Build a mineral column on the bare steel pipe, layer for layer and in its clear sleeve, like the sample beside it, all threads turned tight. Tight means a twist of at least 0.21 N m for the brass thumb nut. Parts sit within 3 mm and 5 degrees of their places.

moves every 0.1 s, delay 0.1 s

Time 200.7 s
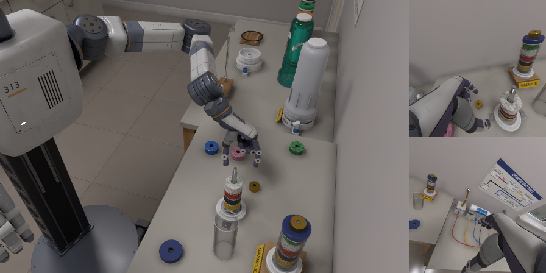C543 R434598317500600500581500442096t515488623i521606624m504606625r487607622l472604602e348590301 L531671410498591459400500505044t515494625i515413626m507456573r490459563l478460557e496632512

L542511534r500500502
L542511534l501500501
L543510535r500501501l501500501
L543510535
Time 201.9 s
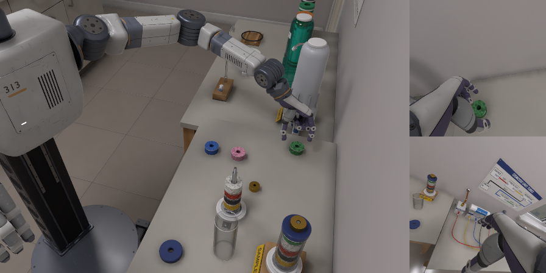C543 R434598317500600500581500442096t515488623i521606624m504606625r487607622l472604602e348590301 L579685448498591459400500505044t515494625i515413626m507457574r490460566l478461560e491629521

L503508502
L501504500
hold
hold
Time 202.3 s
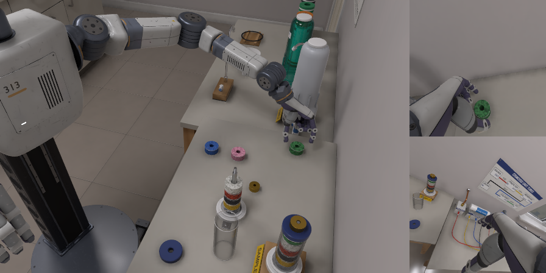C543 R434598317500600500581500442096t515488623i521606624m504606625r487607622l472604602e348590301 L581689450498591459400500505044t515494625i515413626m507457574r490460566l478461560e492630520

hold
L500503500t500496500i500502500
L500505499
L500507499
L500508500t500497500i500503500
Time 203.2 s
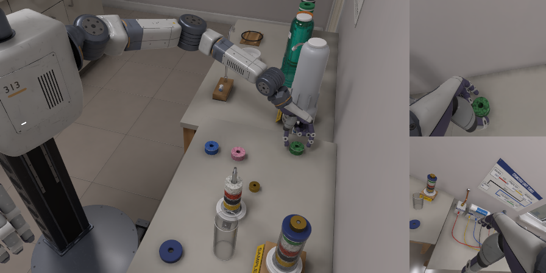C543 R434598317500600500581500442096t515488623i521606624m504606625r487607622l472604602e348590301 L581693449498591459400500505036t515488625i515417626m507457574r490460566l478461560e492632519

L500505500t500497500i500504500
Lt500496500i500505500
Lt500496500i500505500
L500500500t500496500i500506500
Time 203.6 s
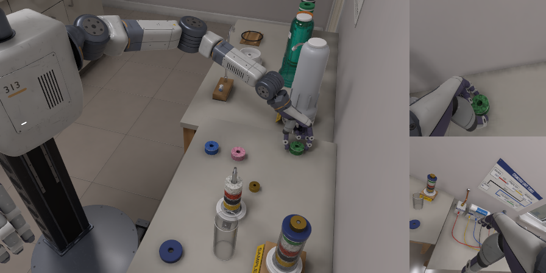C543 R434598317500600500581500442096t515488623i521606624m504606625r487607622l472604602e348590301 L580697449498591459400500505030t515484625i515422626m507457574r490460566l478461560e492633519

Lt500496500i500507500
Lt500497499i500505499
Lt501491499i501509498m500500498r500499498l501500498
Lt501485497i502514496m500500497r500500497
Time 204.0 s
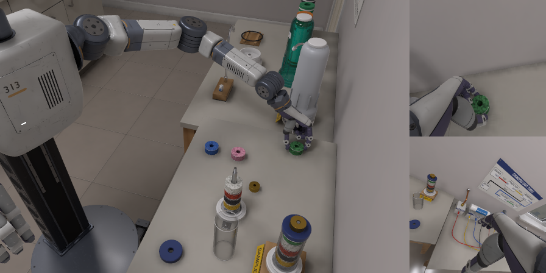C543 R434598317500600500581500442096t515488623i521606624m504606625r487607622l472604602e348590301 L581697449498591459400500505027t515483625i515425626m507457574r490460566l478461560e492633519

Lm500500497l501500497
Lt501484497i501514497m500500497r500500497
Lm500500497r500500497l501500498
L500497500m500500497r500500497l500500498
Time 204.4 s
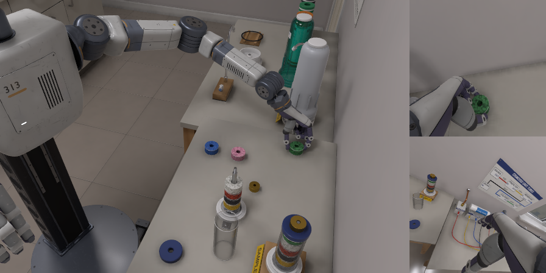C543 R434598317500600500581500442096t515488623i521606624m504606625r487607622l472604602e348590301 L580697449498591460400500505025t515481624i516427625m507456571r490460563l479461557e492633519

L500491500i502515497m500500497r500500497l500500498
L497481497500501500500
L492470492500502500500m500500497r500499497l500499498
L484465484500503500500
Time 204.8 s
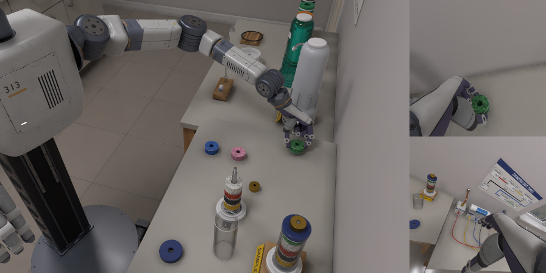C543 R434598317500600500581500442096t515488623i521606624m504606625r487607622l472604602e348590301 L580693449498591459400500505025t515481624i515426625m507456567r490460560l479460554e492632519

L477464475500504500500
L470468468500504500500t500485497m500499498r500499498l500499498
L467470465500504500500
L467471465500504500500
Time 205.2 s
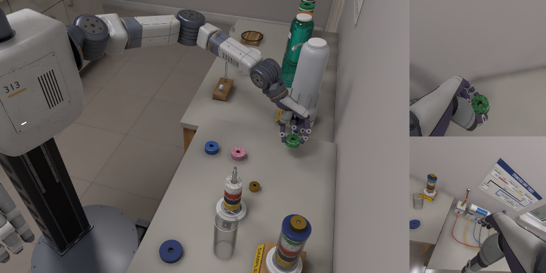C543 R434598317500600500581500442096t515488623i521606624m504606625r487607622l472604602e348590301 L572680440496591460400500510025t515481624i515426625m507456564r490459557l478459552e491628522

L467471466500505500500r500498499e503493498
L467471466499505500500
L467471466500505501500
L467471465500505501500
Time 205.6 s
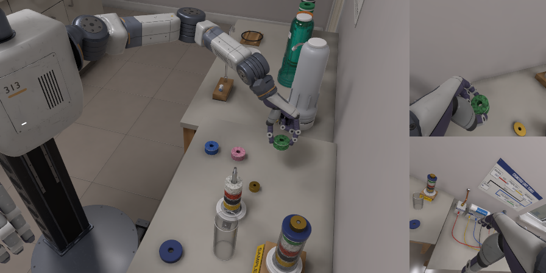C543 R434598317500600500581500442096t515488623i521606624m504606625r487607622l472604602e348590301 L559669427495591460401501515025t515481624i515426625m507455563r490457556l478459551e492626521

L468470465500504501500
L468470465500504500500
L468471466500504500500
L466473464500505500500e513496477
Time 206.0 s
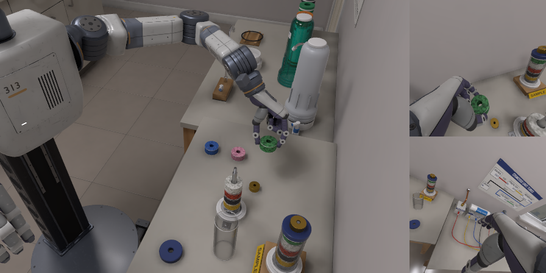C543 R434598317500600500581500442096t515488623i521606624m504606625r487607622l472604602e348590301 L546657414492591460402500521025t515481624i515426625m507455563r490457556l478459551e496626515

L465477463500505500500
L465486463500505500500
L467496465500504501500
L473502472500503501500
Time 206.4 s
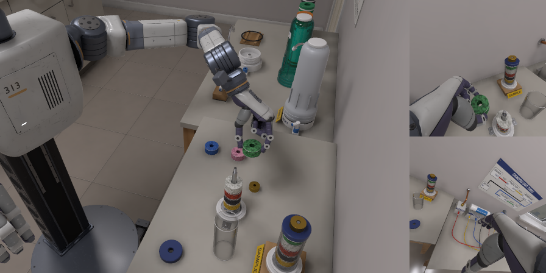C543 R434598317500600500581500442096t515488623i521606624m504606625r487607622l472604602e348590301 L532648400490592461404500527025t515481624i515426625m507455563r490457556l478459551e501625506

L482504481500502500500
L491503490
L496502496499501500500
L499500499
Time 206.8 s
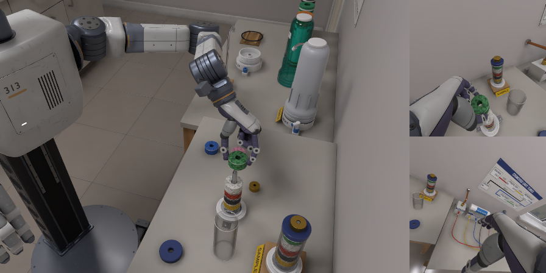C543 R434598317500600500581500442096t515488623i521606624m504606625r487607622l472604602e348590301 L524649391488592461405500530025t515481624i515426625m507455563r490457556l478459551e503627498

L500500500
hold
hold
L499504500
L499509500
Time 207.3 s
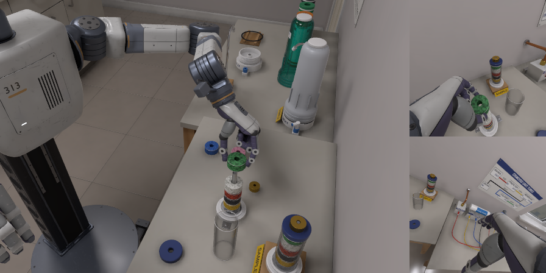C543 R434598317500600500581500442096t515488623i521606624m504606625r487607622l472604602e348590301 L524649391488591461405500530025t515481624i515426625m507455563r490457556l478459551e503627498

L499518500
L500524500
L500528500e497507504
L500527500
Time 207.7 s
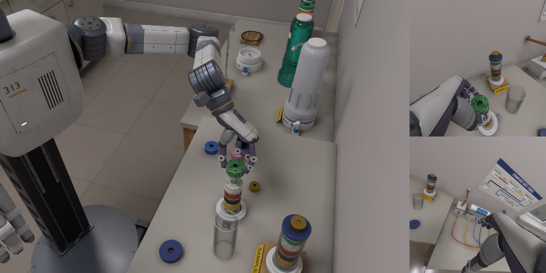C543 R434598317500600500581500442096t515488623i521606624m504606625r487607622l472604602e348590301 L523657391488591461405500530025t515481624i515426625m507455563r490457556l478459551e503630499

L500521501
L500514501t502485497
L500507500
hold
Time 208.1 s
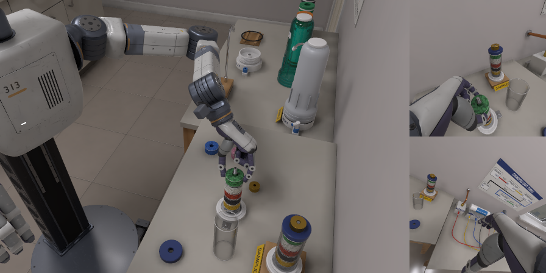C543 R434598317500600500581500442096t515488623i521606624m504606625r487607622l472604602e348590301 L523664391488591461405500530025t515481624i515426625m507455563r490457556l478459551e502632500

hold
L500499500
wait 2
L500499500t501488498i501511498
Lt500496500i500504500
L500498500t500501500i500499500
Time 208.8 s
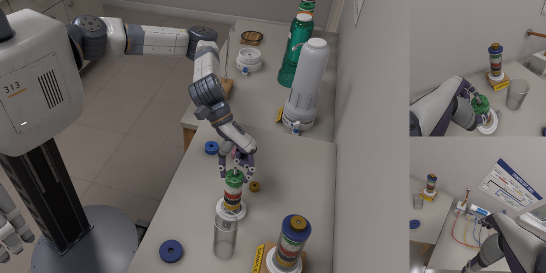C543 R434598317500600500581500442096t515488623i521606624m504606625r487607622l472604602e348590301 L523665391488591461405500530026t516481624i515426625m507455563r490457556l478459551e501632500

L500497500501500500500t500503500i500497500
L500493500501501500500t500505500i500495500
L500488499501502500500t500517500i500483500m500501505r500502504l500500503
L500475499502503499500t500514500i500486500m500500506r500501504l500501503
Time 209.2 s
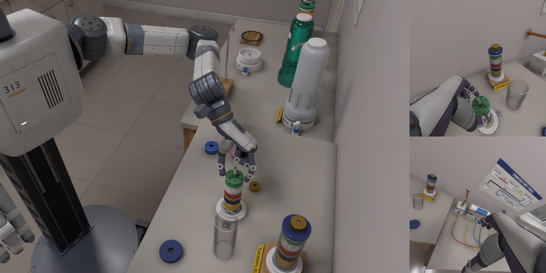C543 R434598317500600500581500442096t515488623i521606624m504606625r487607622l472604602e348590301 L523663391488592462405500531032t516486624i515421625m507455563r490457556l478459551e502632500

L499464494504505498500m500500506r500502507l501502506
L495468478506507497500m500500506l501501503
L492482460508509497500r500500504l500500503
L489498447508510497500m500500504r500500502l500500502e511495441
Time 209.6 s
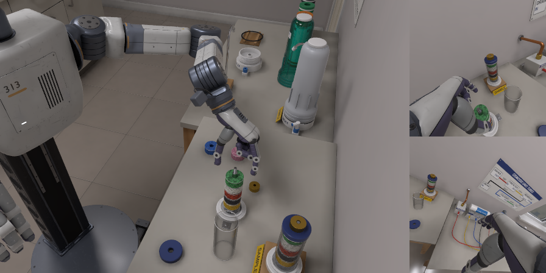C543 R434598317500600500581500442096t515488623i521606624m504606625r487607622l472604602e348590301 L522651386488594468408501538051t516498624i515409625m507456572r490459563l479460556e504628494

L489508444507509496500r500500502e507496442
L489515449507509496500
L491518457507508497500r500500502l500500501
L494517472505506497500
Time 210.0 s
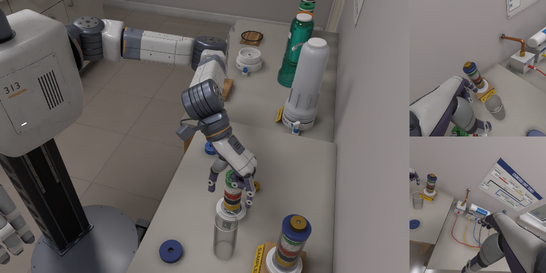C543 R434598317500600500581500442096t515488623i521606624m504606625r487607622l472604602e348590301 L518655366489597480413500550051t516498624i515409625m507456574r490459565l478460558e507626472

L497514486502504498500
L499510496
Ll501501501
L500502500500500500500
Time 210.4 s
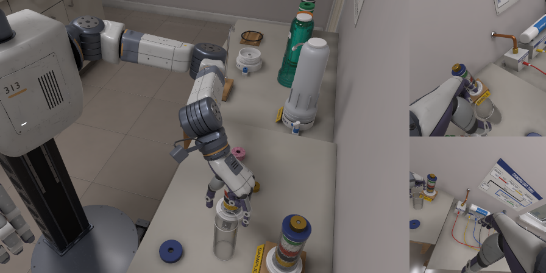C543 R434598317500600500581500442096t515488623i521606624m504606625r487607622l472604602e348590301 L517660360490598484416500554051t516498624i515409625m507456574r490459566l478460559e506628464

hold
L500500500
hold
hold
hold
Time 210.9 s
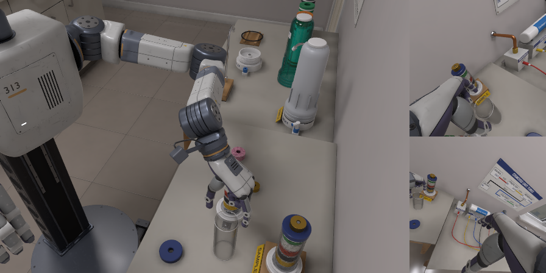C543 R434598317500600500581500442096t515488623i521606624m504606625r487607622l472604602e348590301 L517660360490598484416500554051t516498624i515409625m507456574r490459566l479461560e506628464

L501505499t500495500i500505500
L501511499
L501517499t500495500i500505500
L500518500t500495500i500505500
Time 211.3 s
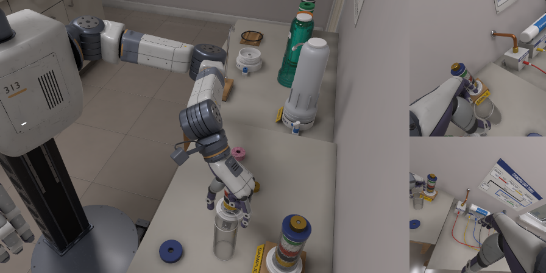C543 R434598317500600500581500442096t515488623i521606624m504606625r487607622l472604602e348590301 L517661360490598484416500554047t516496624i515412625m507456574r490459566l479461560e506629464

L500515500i500505500
L500510500t500496500i500505500
Lt500496500i500505500
L500502500t500496500i500505500
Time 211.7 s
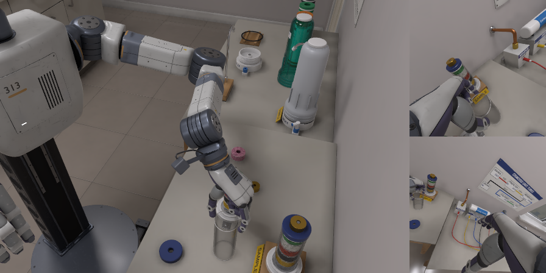C543 R434598317500600500581500442096t515488623i521606624m504606625r487607622l472604602e348590301 L517668360490598484416500554038t516490624i515418625m507456574r490459566l479461560e506632464

Li500505500
Lt500499500i500502500
L500500500t500493499i501507499m500500498r500500498l500499498
Lt500488499i501512498m500500497r500500497l500500497
Lt500486499i501514498m500500497l501500497
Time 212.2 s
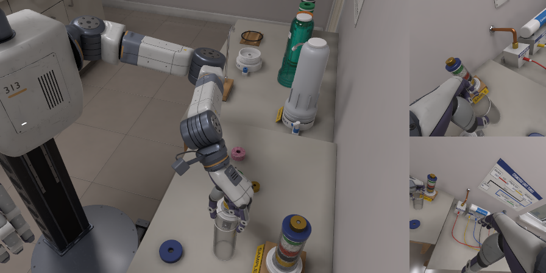C543 R434598317500600500581500442096t515488623i521606624m504606625r487607622l472604602e348590301 L517668360490598484416500554033t515488624i515422625m507456573r490459565l479461559e506632464

Lt500484499i501515498m500500497r500500497l501500497
Lt501484498m500500497r499500497
Lm500500497l500500498
Lt501485498m500500497r500500497l500500498
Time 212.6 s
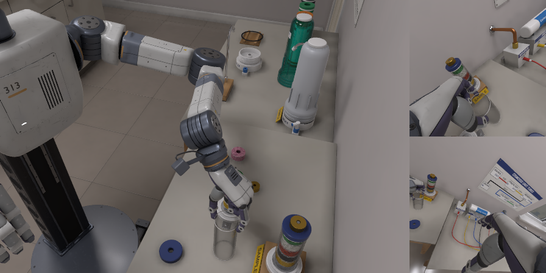C543 R434598317500600500581500442096t515488623i521606624m504606625r487607622l472604602e348590301 L517668360490598484416500554032t515486625i515423625m507456570r490459562l479461556e506632464

L500497500
L500492500i502516497m500500497r500499497l500499498
L500481501e502489499
L500469504m500500497r500499497l500499498e503483500
L502458509e504478504
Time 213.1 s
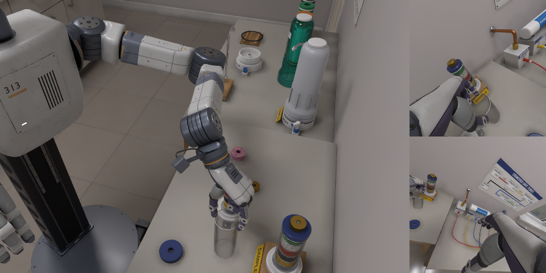C543 R434598317500600500581500442096t515488623i521606624m504606625r487607622l472604602e348590301 L517665360490598484416500554032t515486624i515423625m507456566r490459558l479460553e506631464

L503452514e504478508
L504448517i501515498m500499499r499499499l500499499e504474511
L504449519
L504449520
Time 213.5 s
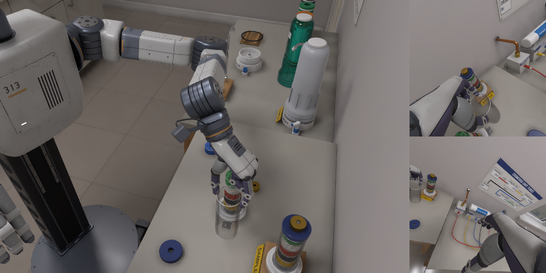C543 R434598317500600500581500442096t515488623i521606624m504606625r487607622l472604602e348590301 L518647365490598484416500554032t515487624i516423625m507456564r490458556l478459551e507622467

L504450520
L505451523
L506456529
L508469535
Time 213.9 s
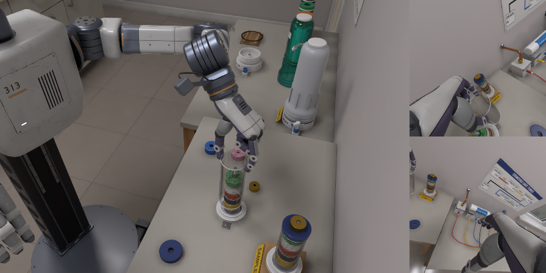C543 R434598317500600500581500442096t515488623i521606624m504606625r487607622l472604602e348590301 L520627373490598484416500554033t515486624i515423625m507455563r490458556l478459551e508613471

L508486539
L508499535
L505503525
L503503513
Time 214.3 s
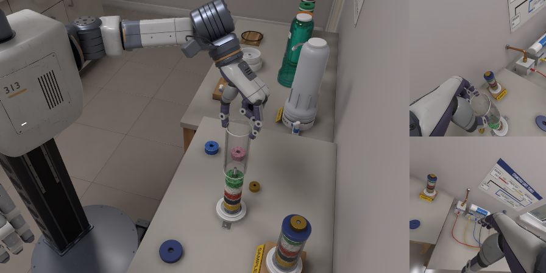C543 R434598317500600500581500442096t515488623i521606624m504606625r487607622l472604602e348590301 L522620385490598484416500554033t515486624i515423625m507455563r490458556l478459551e507611482

L501502505e499499506
Le499496505
hold
hold
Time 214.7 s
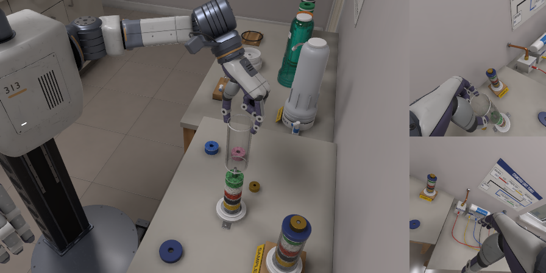C543 R434598317500600500581500442096t515488623i521606624m504606625r487607622l472604602e348590301 L524621390490598484416500554033t515486624i515423625m507455563r490458556l478459551e507611486

hold
hold
L500505499
L500511499
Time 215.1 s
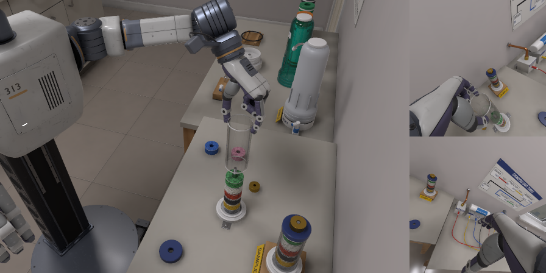C543 R434598317500600500581500442096t515488623i521606624m504606625r487607622l472604602e348590301 L524621390490598484416500554033t515486624i515423625m507455563r490458556l478459551e507611487

L500520500
L500526500
L500531500
L500533500
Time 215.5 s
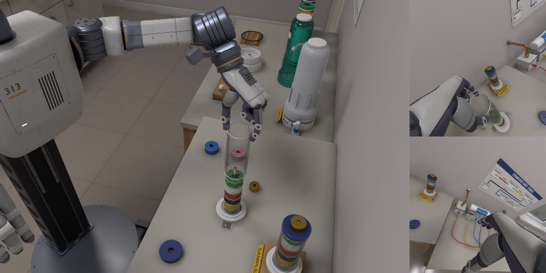C543 R434598317500600500581500442096t515488623i521606624m504606625r487607622l472604602e348590301 L524627390490598484416500554033t515486624i515423625m507455563r490458556l478459551e507614488

L499538500
L500543501
L500548500
L500548500
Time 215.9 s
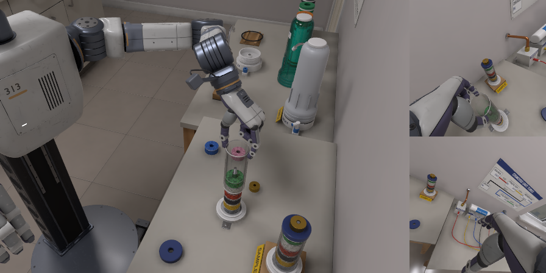C543 R434598317500600500581500442096t515488623i521606624m504606625r487607622l472604602e348590301 L524642390490598484416500554033t515486624i515423625m507455563r490458556l478459551e506621491

L500544500
L500537501e496512506
L500526500e497508505
L500517500e498505503
